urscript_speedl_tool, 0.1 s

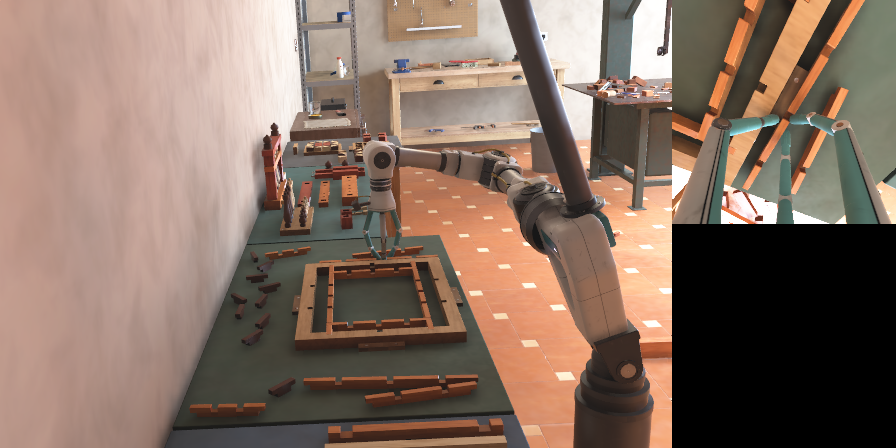R 95 689 1880, 0 100 0, 3 0 100, 19, tips 0 -15 199, 13 9 200, -13 10 200. Base. Camera 710, -2 29 96, 100 6 0

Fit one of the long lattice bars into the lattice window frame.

speedl(in_tool([0.000, 0.000, 0.000, 0.00, 0.00, 0.00]), a=5)
rq_move(255)
set_thumb([0.000, 0.085, -0.033])
set_index([-0.103, -0.061, -0.048])
set_middle([0.106, -0.060, -0.047])
set_base([0.000, 0.000, 0.00])
